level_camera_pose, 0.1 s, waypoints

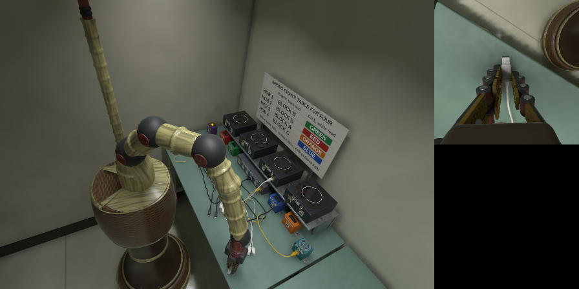R 148 1143 438, -1 100 -3, -86 1 51, 15. Base. Camera 1164, 4 65 76, 100 -7 0
R537786360499600497414501551015 B500500500

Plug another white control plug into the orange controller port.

R538781360499600496414501551000
